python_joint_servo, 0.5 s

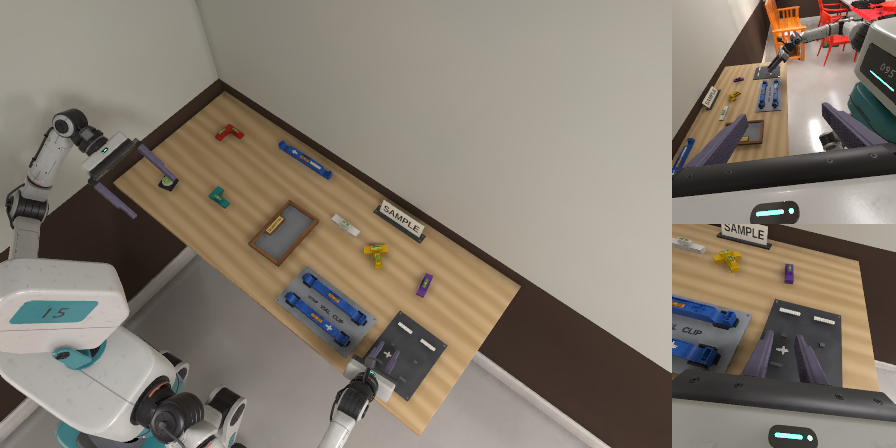R joints 116 111 -122 107 -103 36 4, 467 -569 50, 76 -4 -65, -5 -100 0, 37. L joints 86 45 -43 83 130 -94 140, 452 126 364, -10 -86 -51, -99 10 2, 128. Torso joints 268. Base. Camera 95 -633 1439, 41 24 -88, 48 -87 -2
right.servo_j([2.025, 1.930, -2.125, 1.871, -1.806, 0.630, 0.066])
right.gripper.move(0.037)
left.servo_j([1.502, 0.777, -0.744, 1.444, 2.268, -1.646, 2.449])
left.gripper.move(0.128)
torso.move(0.268)
base.move(0.000, 0.000, 0.000)

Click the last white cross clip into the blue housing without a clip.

right.servo_j([2.012, 1.924, -2.158, 1.856, -1.817, 0.579, 0.067])
